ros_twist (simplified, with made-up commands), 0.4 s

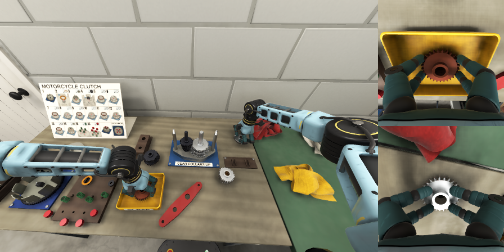R 581 -314 3, 0 0 -100, -99 -12 0, 25, tips 18 -21 109, 19 21 109, -19 21 109, -19 -21 109. L 324 174 21, 0 0 -100, -3 -100 0, 57, tips 19 35 130, 19 -38 131, -19 -39 131, -19 37 131. Base. Head -2 45. Camera 136 -3 561, 71 -3 -70, -4 -100 0

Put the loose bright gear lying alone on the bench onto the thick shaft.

right_twist: {linear: {x: 0.001, y: 0.000, z: -0.001}, angular: {x: 0.00, y: 0.00, z: 0.00}}
right_gripper: {position: 0.019}
right_thumb: {thumb_x: 0.000, thumb_y: 0.013, thumb_z: 0.000}
right_index: {index_x: 0.000, index_y: -0.013, index_z: 0.000}
right_middle: {middle_x: 0.000, middle_y: -0.013, middle_z: 0.000}
right_ring: {ring_x: 0.000, ring_y: 0.013, ring_z: 0.001}
left_twist: {linear: {x: 0.001, y: 0.000, z: -0.004}, angular: {x: 0.00, y: 0.00, z: 0.00}}
left_gripper: {position: 0.042}
left_thumb: {thumb_x: 0.001, thumb_y: 0.018, thumb_z: 0.007}
left_index: {index_x: -0.003, index_y: -0.024, index_z: 0.012}
left_middle: {middle_x: -0.003, middle_y: -0.024, middle_z: 0.012}
left_ring: {ring_x: -0.003, ring_y: 0.020, ring_z: 0.012}
cmd_vel: {linear: {x: 0.000, y: 0.000}, angular: {z: 0.000}}
head: {pan: 0.00, tilt: 0.00}
